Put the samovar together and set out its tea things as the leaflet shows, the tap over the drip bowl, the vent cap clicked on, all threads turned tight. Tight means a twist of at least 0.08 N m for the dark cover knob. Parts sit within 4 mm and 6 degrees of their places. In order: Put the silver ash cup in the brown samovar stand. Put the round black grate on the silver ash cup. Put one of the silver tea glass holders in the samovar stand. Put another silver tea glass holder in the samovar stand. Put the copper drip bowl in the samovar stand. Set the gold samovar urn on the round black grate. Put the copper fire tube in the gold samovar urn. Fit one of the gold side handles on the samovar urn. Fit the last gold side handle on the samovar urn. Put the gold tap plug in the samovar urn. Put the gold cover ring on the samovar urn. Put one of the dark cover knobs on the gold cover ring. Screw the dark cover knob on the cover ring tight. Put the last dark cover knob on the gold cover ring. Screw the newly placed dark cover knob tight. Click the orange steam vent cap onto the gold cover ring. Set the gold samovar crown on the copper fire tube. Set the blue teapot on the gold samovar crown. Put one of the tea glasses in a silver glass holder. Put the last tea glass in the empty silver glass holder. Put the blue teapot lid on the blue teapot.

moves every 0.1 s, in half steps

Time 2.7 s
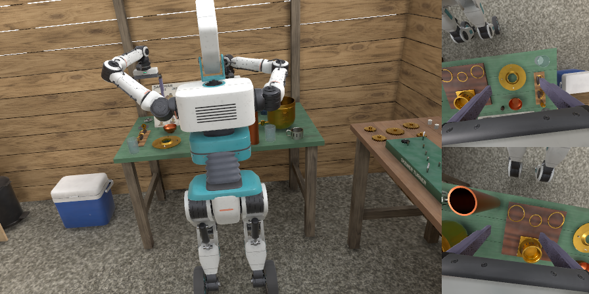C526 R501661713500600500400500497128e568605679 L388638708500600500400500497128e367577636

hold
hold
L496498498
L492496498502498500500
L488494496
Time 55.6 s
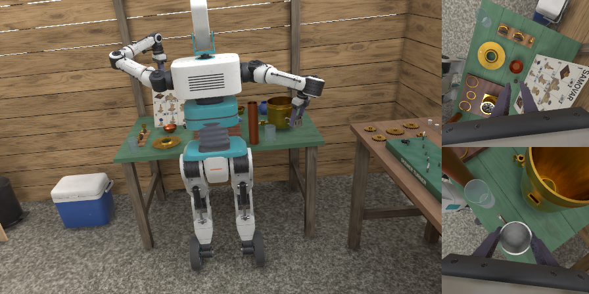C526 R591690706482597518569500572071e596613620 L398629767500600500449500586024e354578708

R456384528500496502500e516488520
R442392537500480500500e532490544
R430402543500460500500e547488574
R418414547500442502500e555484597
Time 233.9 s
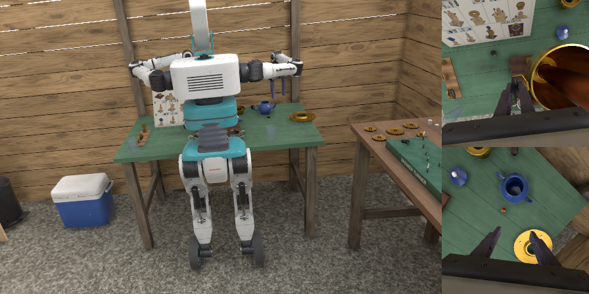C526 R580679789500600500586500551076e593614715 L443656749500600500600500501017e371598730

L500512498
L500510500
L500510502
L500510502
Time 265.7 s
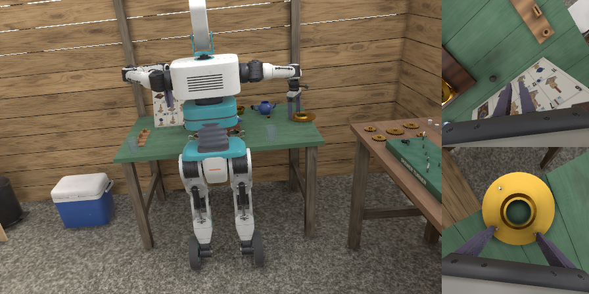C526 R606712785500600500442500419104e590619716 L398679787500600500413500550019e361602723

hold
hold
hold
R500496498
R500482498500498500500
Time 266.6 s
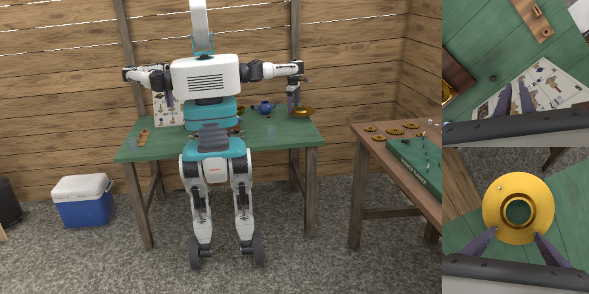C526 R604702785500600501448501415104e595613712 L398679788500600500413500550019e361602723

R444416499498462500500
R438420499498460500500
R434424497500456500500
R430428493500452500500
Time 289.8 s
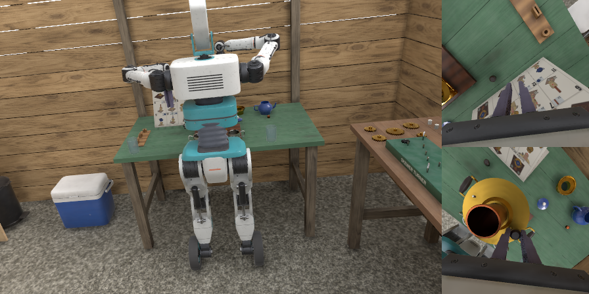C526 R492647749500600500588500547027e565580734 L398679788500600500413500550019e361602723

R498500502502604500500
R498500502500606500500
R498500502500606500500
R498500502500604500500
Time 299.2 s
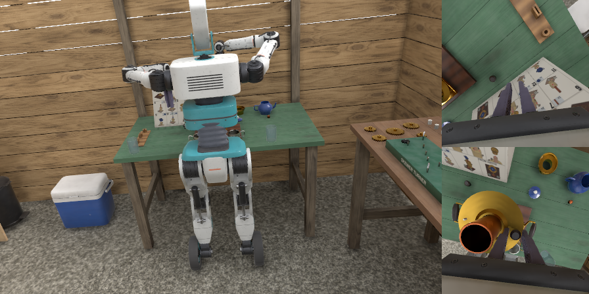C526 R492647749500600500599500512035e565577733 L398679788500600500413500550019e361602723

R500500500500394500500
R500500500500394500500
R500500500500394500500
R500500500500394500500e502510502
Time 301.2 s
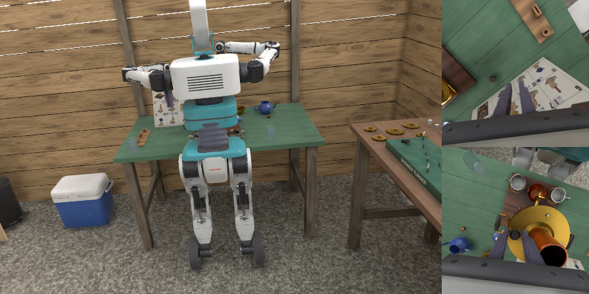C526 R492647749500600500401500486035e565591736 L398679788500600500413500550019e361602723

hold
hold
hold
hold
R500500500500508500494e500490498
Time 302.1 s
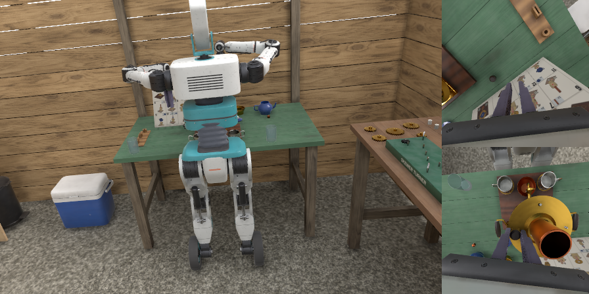C526 R492647749500600500403500522027e565589736 L398679788500600500413500550019e361602723

R500502500500604500500
R500502500500604500500
R500500500500606500500e502482496
R500500500500606500500
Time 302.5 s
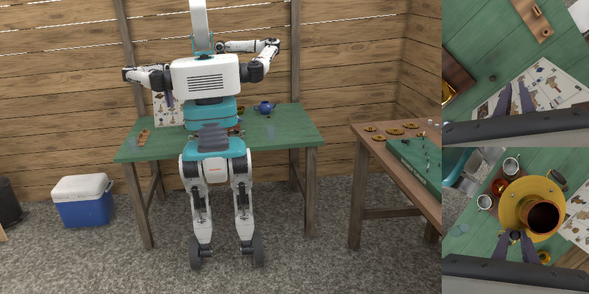C526 R492648749500600500456500590027e566586735 L398679788500600500413500550019e361602723

R500500500500606500500
R500500500500606500500
R500500500500606500500
R500500500500606500500e496480496
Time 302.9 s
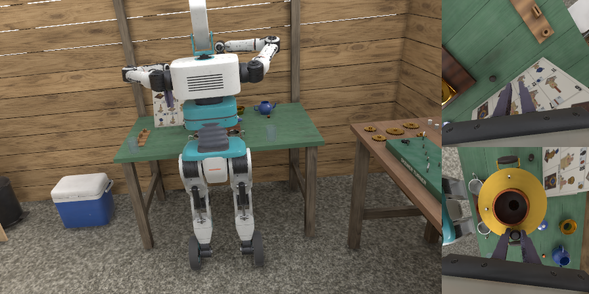C526 R492648749500600500524500597027e566584735 L398679788500600500413500550019e361602723

R500500500500606500500
R500500500500604500500
R500500500500604500500
R500500500500606500500
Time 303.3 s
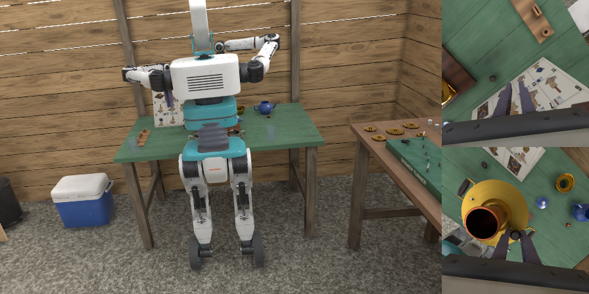C526 R492648749500600500591500542027e566580734 L398679788500600500413500550019e361602723

R500500500500606500500e496478494
R500500500500606500500
R500500500500606500500
R500500500500606500500
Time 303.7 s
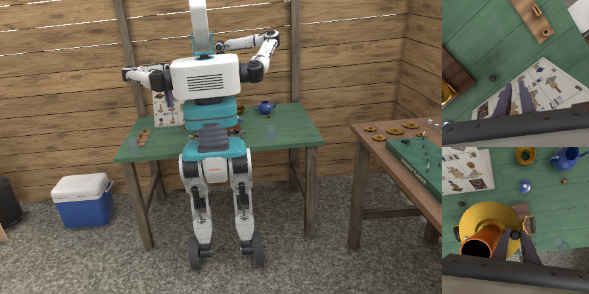C526 R492648749500600500594500465027e565576732 L398679788500600500413500550019e361602723

R500500500500606500500
R500500500500582500500
R500500500500540500500
hold
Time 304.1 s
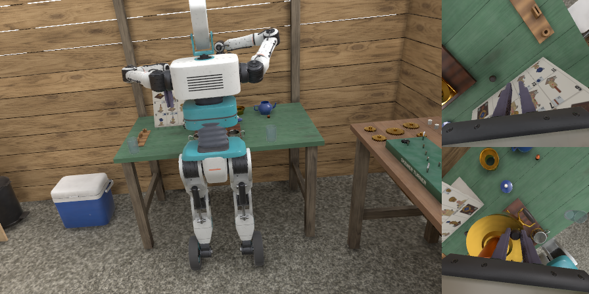C526 R492648749500600500567500426027e565573732 L398679788500600500413500550019e361602723

hold
R500500500500498500510
R500500500500500500508
R500500500500500500500
hold
R500500500500496500500
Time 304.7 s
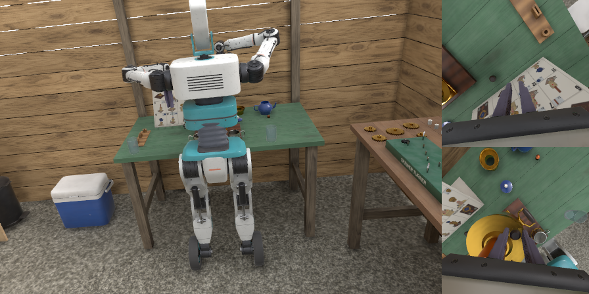C526 R492648749500600500567500426035e565573732 L398679788500600500413500550019e361602723

R500500500500484500500
R500500500500466500500
R500500500500436500500e500506502
R500500500500410500500
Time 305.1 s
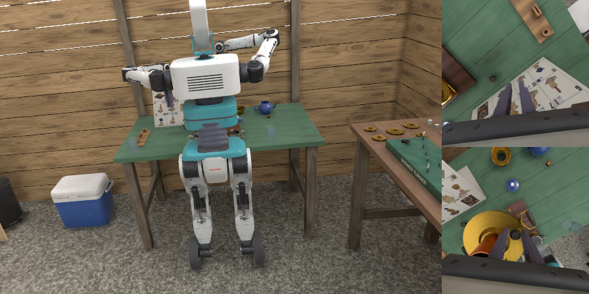C526 R492648749500600500580500440035e565574732 L398679788500600500413500550019e361602723

R500500500500398500500
R500500500500394500500
R500500500500394500500
R500500500500394500500
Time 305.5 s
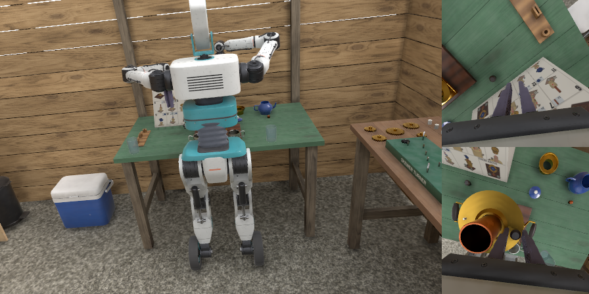C526 R492648749500600500597500522035e565579733 L398679788500600500413500550019e361602723

R500500500500394500500e500512504
R500500500500394500500
R500500500500394500500
R500500500500394500500
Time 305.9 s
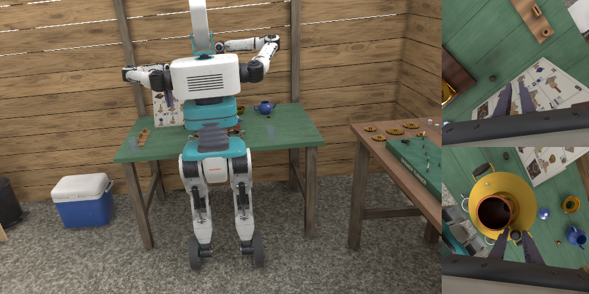C526 R492648749500600500552500585035e566582734 L398679788500600500413500550019e361602723

R500500500500394500500
R500500500500396500500e500510502
R500500500500396500500
R500500500500394500500
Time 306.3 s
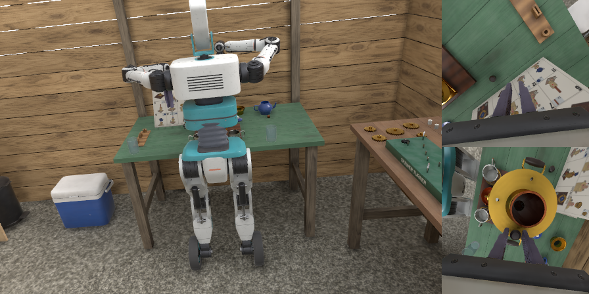C526 R492647749500600500476500597035e566585735 L398679788500600500413500550019e361602723

R500502500500394500500
R500500500500394498500
R500500500500394498500e496510504
R500500500498394500500
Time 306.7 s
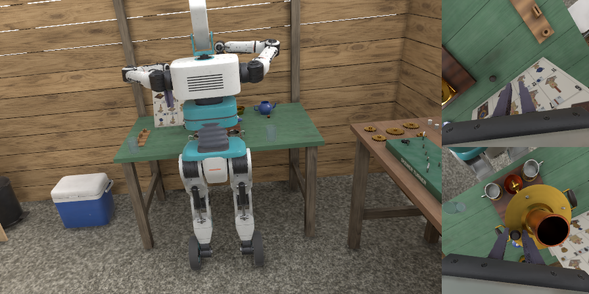C526 R492648749500600500414500550035e565588736 L398679788500600500413500550019e361602723

R500500500498394500500
R500500500500402500500
R500500500500438500500
hold
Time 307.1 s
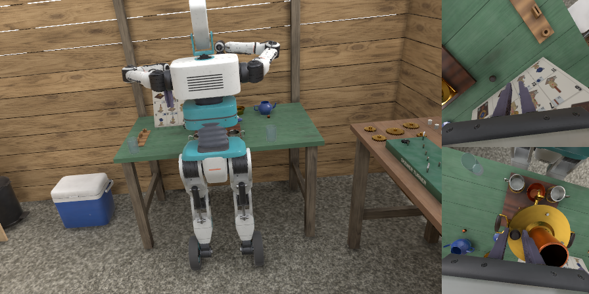C526 R492648749500600500401500486035e565591736 L398679788500600500413500550019e361602723

hold
R498500500500500500488
hold
R500500500
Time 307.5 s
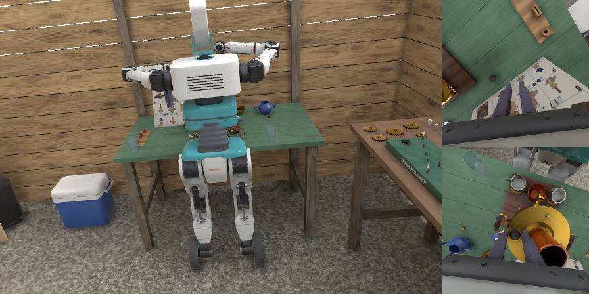C526 R492648749500600500401500485035e565591736 L398679788500600500413500550019e361602723

hold
hold
hold
R500500500500504500500
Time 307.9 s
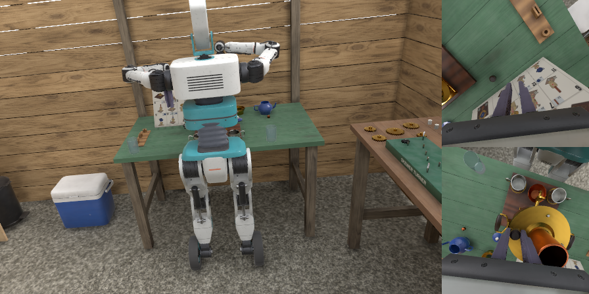C526 R492648749500600500401500485027e565591736 L398679788500600500413500550019e361602723

R500500500500516500494e500490498
R500502500500534500500
R500502500502564500500
R500502500500590500500
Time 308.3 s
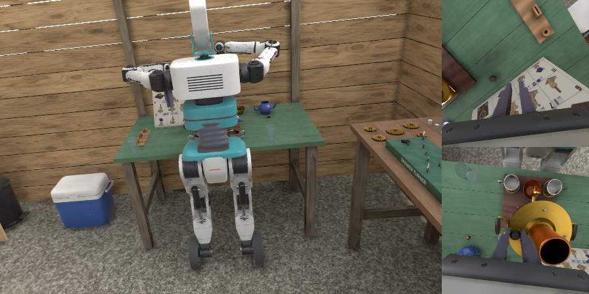C526 R492648749500600500401500513027e565589736 L398679788500600500413500550019e361602723

R500502500500602500500
R500502500500606500500
R500502500500606500500e502482496
R500502500500606500500
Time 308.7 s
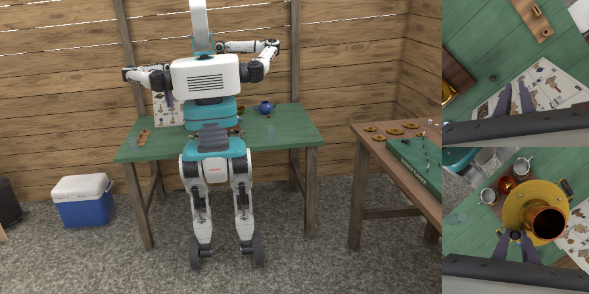C526 R492648749500600500439500579027e565587735 L398679788500600500413500550019e361602723

R500502500500606500500
R500502500500606500500
R500502500500606500500
R500502500500606500500
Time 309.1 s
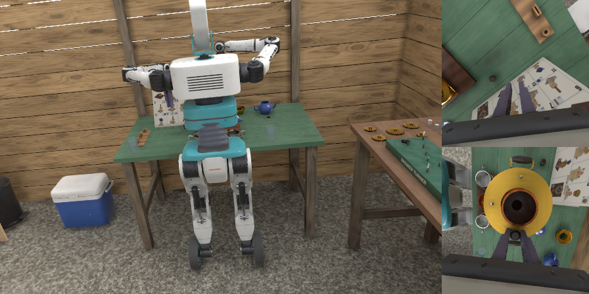C526 R492648749500600500514500599027e566584735 L398679788500600500413500550019e361602723

R500500500500606500500e496480496
R500500500500604500500
R500500500500604500500
R500500500500606500500
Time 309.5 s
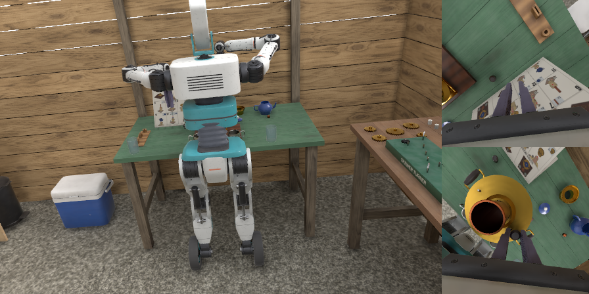C526 R492648749500600500580500560027e566580734 L398679788500600500413500550019e361602723

R500500500500606498500
R500500500500606498500
R500500500500606500500e494478494
R500500500502606500500
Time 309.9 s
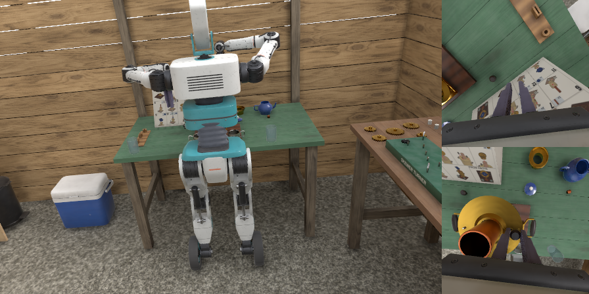C526 R492648749500600500599500484027e565577733 L398679788500600500413500550019e361602723

R500500500500606500500
R500500500500598500500
R500500500500560500500
R500500500500522500500
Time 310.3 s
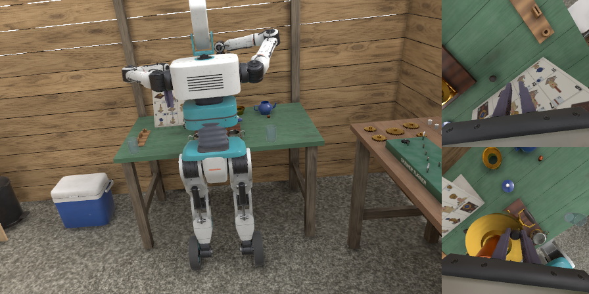C526 R492648749500600500569500428027e565574732 L398679788500600500413500550019e361602723

hold
hold
R500500500500500500510
R500500500500500500508
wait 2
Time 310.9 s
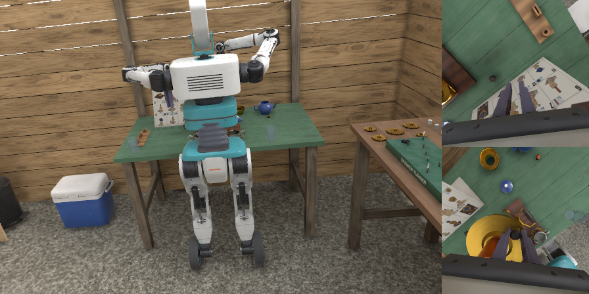C526 R492648749500600500567500426033e565574732 L398679788500600500413500550019e361602723

hold
hold
R500500500500496500500
R500500500500484500500
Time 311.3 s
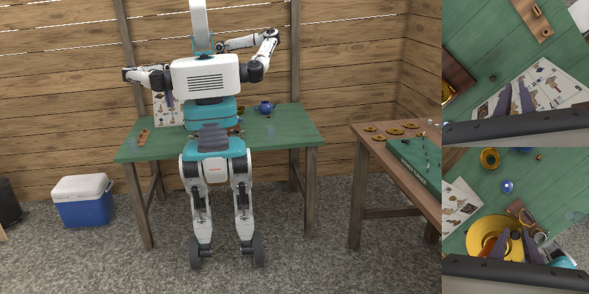C526 R492648749500600500569500428035e565574732 L398679788500600500413500550019e361602723

R500500500500466500500
R500500500500436500500
R500500500500412500500e500510504
R500500500500400500500
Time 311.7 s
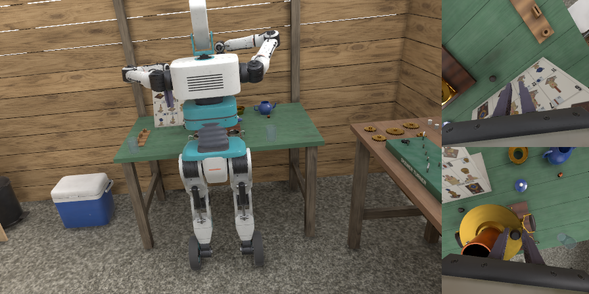C526 R492648749500600500596500472035e565576732 L398679788500600500413500550019e361602723

R498500500500396500500
R500500500500396500500
R500500500500396500500
R500500500500396500500
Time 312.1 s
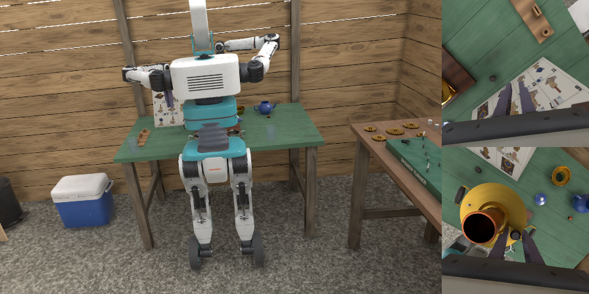C526 R492648749500600500587500549035e565580734 L398679788500600500413500550019e361602723

R500500500500398500500e500514504
R500500500500398500500
R500502500500396500500
R500502500500396500500
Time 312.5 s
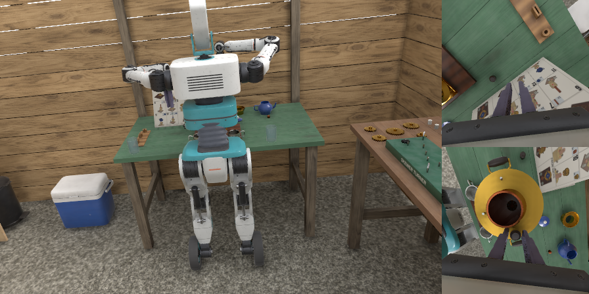C526 R492648749500600500538500593035e565583735 L398679788500600500413500550019e361602723

R500500500500396500500e500508502
R500498500500396500500
R500500500500398500500
R500502500500398500500
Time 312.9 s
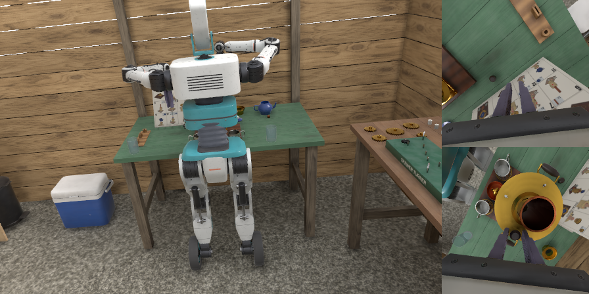C526 R492648749500600500453500588035e565586735 L398679788500600500413500550019e361602723

R500500500500396500500
R500500500500396500500
R500500500500396500500e496506502
R500500500500396498500
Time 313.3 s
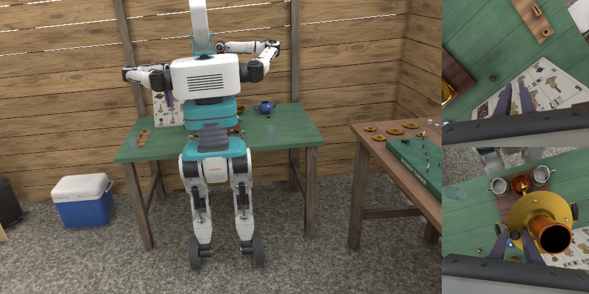C526 R492648749500600500404500529035e566589736 L398679788500600500413500550019e361602723

R500500500500398498500
R500500500500398500500
R500500500500396500500
R500500500500396500500
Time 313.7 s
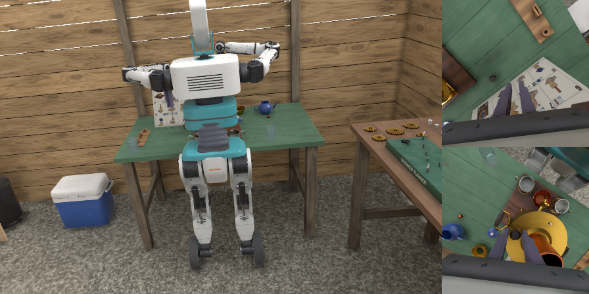C526 R492648749500600500407500463035e565591736 L398679788500600500413500550019e361602723

R500500500500404500500
R500500500500440500500
R500500500500478498500
R500500500
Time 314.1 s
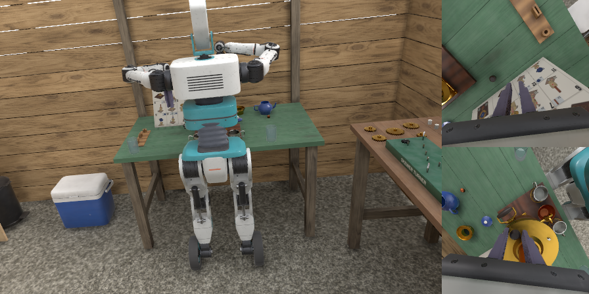C526 R492648749500600500434500425035e565593737 L398679788500600500413500550019e361602723

R500500500500500500488
hold
hold
hold
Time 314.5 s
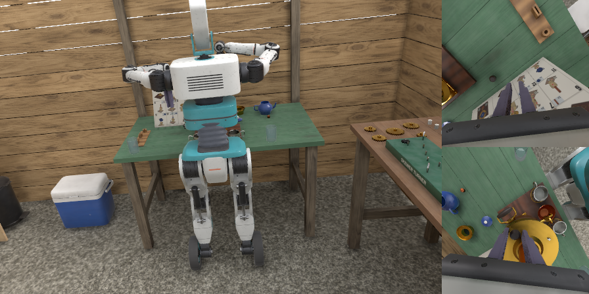C526 R492648749500600500434500425029e565593737 L398679788500600500413500550019e361602723

hold
hold
R500500500500504500500
R500500500500516500494e502490498
R500502500500534500500
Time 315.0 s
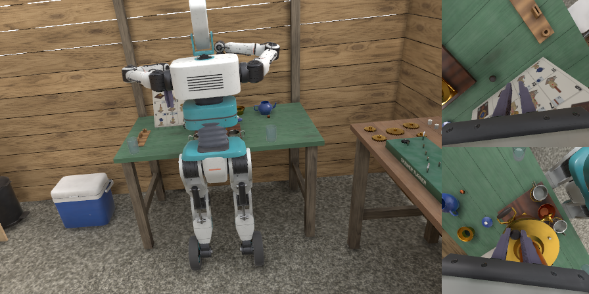C526 R492648749500600500430500428027e565592737 L398679788500600500413500550019e361602723

R500502500500562500500
R500502500500584500500
R500502500500596500500
R500502500500598500500
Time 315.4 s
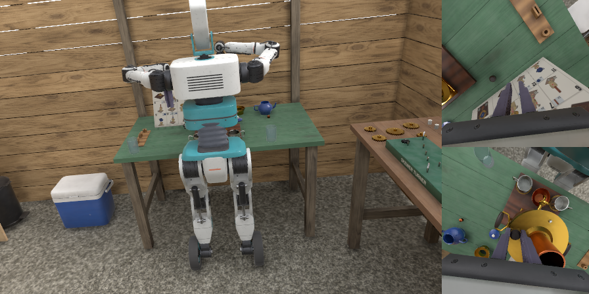C526 R492648749500600500402500478026e565591736 L398679788500600500413500550019e361602723

R498500500500598500500
R498500500500598500500e500486498
R498500500500598500500
R498500500500598500500
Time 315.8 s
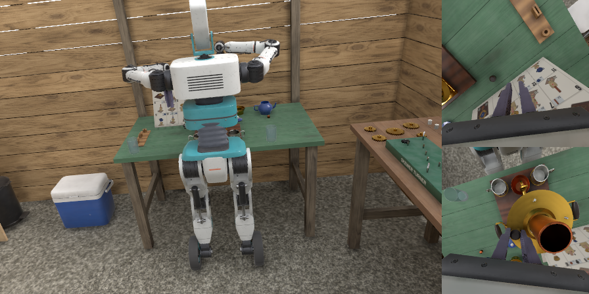C526 R492648749500600500413500549026e565588736 L398679788500600500413500550019e361602723

R498500500500598500500
R498500500502598500500
R498500500502598500500e500482496
R498500500500598500500
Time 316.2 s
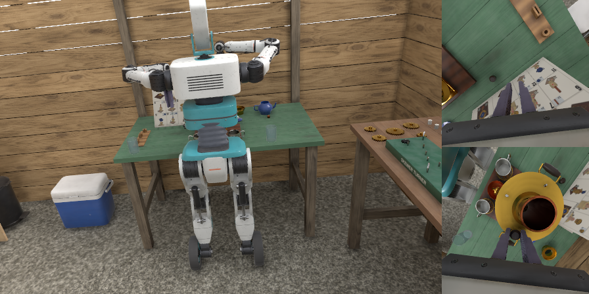C526 R492648749501600500469500595026e565586735 L398679788500600500413500550019e361602723

R498500500500598502500
R498500500500592500500
R500500502502558500500
R500500504502522500500
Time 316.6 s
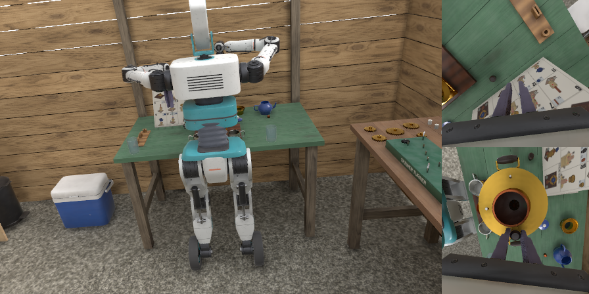C526 R492648749500600500528500596027e565584735 L398679788500600500413500550019e361602723

hold
hold
R500500502500502500510
R500500502500502500508
hold
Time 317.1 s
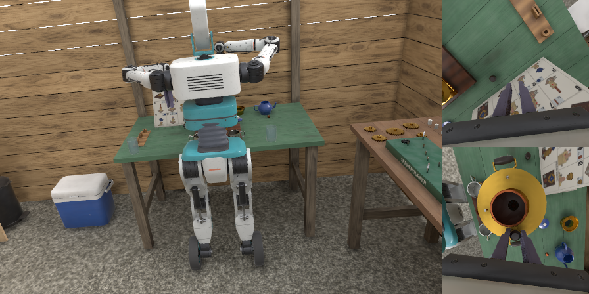C526 R492648749500600500530500595034e565584735 L398679788500600500413500550019e361602723

hold
hold
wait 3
R500486500 L506506496
R500472500 L516514490500500500520
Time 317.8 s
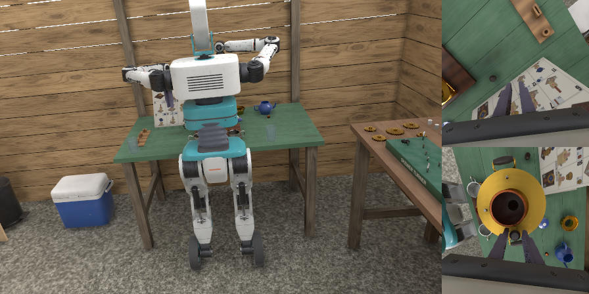C526 R492647749500600500530500595035e565583735 L398679787500600500413500550019e361603723

R502458500 L530526482
R510454502 L544538476500502500525
R538464512 L556552467500516500500
R568482521e554496469 L564560463500528500500
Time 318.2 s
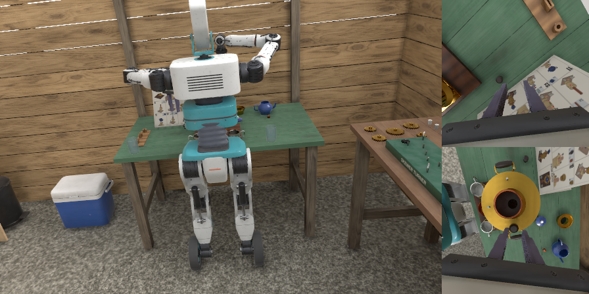C526 R495638750500600500530500595035e568580733 L407687782500600500416500554044e362606724

R594508529500508500500 L560554465500530500500
R608532537500520500500 L550544471500528500500
R612552539500532500500 L534530482500518500500
R608560541500538500500 L520518488500510500500
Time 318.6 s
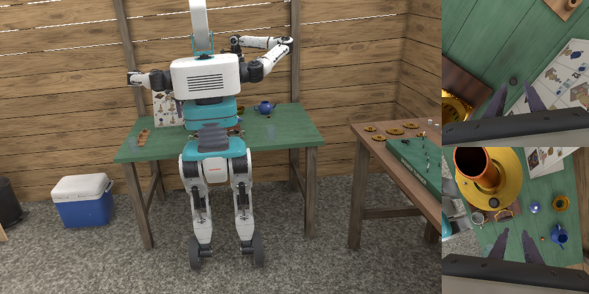C526 R518644758499600500543500590035e584585723 L418697776499600500428500569044e366611726

R604564539500542498500 L510508494
R602566537500542498500
R592562533502534498500
R578554527502526498500
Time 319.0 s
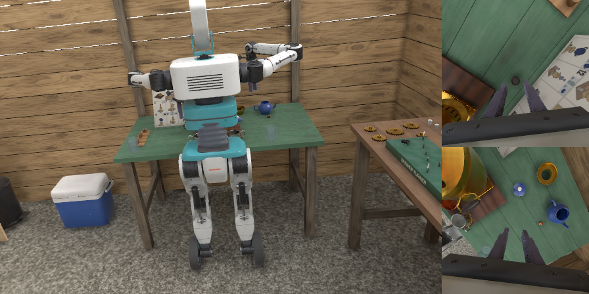C526 R539658766500600500568501574035e594593714 L419698775499600500429500571044e366611726

R554538517502516500500e516508480
R532522512500508500500
R514508506
R504502502
